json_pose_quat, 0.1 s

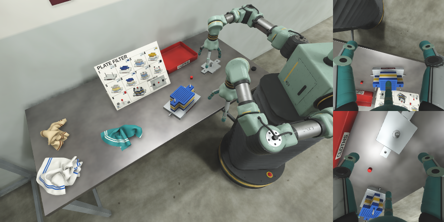R 437 -394 140, 1 0 -100, -68 73 0, 142, tips 0 -79 147, 68 40 146, -69 40 147. L 443 55 211, 0 0 -100, 22 98 0, 142, tips 0 82 147, 71 -41 147, -71 -41 147. Base. Camera 705 560 913, 3 -57 -82, -100 2 -5
{"right": {"position": [0.437, -0.394, 0.140], "rotation": [0.002, -0.365, 0.931, -0.002], "gripper": 0.142, "thumb": [0.000, -0.079, 0.147], "index": [0.068, 0.040, 0.146], "middle": [-0.069, 0.040, 0.147]}, "left": {"position": [0.443, 0.055, 0.211], "rotation": [0.002, -0.110, -0.994, -0.001], "gripper": 0.142, "thumb": [0.000, 0.082, 0.147], "index": [0.071, -0.041, 0.147], "middle": [-0.071, -0.041, 0.147]}, "base": [0.000, 0.000, 0.000]}

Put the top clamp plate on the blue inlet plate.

{"right": {"position": [0.410, -0.438, 0.117], "rotation": [0.001, -0.360, 0.933, -0.002], "gripper": 0.141, "thumb": [0.000, -0.078, 0.147], "index": [0.068, 0.040, 0.147], "middle": [-0.069, 0.039, 0.147]}, "left": {"position": [0.443, 0.056, 0.211]}}
